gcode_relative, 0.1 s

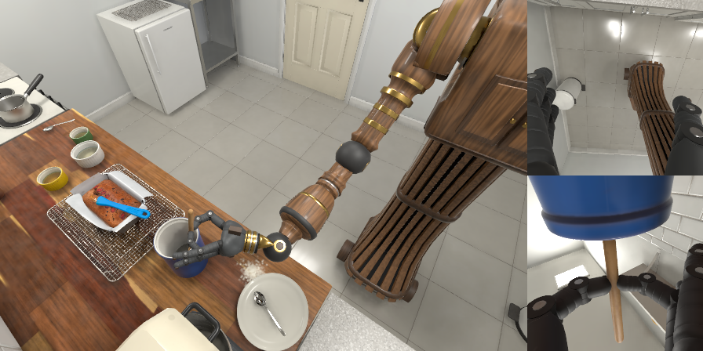R 737 -527 214, 49 -84 21, 86 51 0, 4, tips 0 -13 128, 23 85 143, 0 9 130, -23 79 145. L 436 370 398, 0 0 -100, 0 -100 0, 126, tips 0 76 145, 23 -74 147, 0 -74 147, -23 -74 147. Camera 875 -170 835, -50 -39 -78, -60 80 -2

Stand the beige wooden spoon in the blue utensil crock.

T1 G91 G1 X0.2 Y0.1 Z-0.4 A0.0 B0.0 C0.0 S0.0
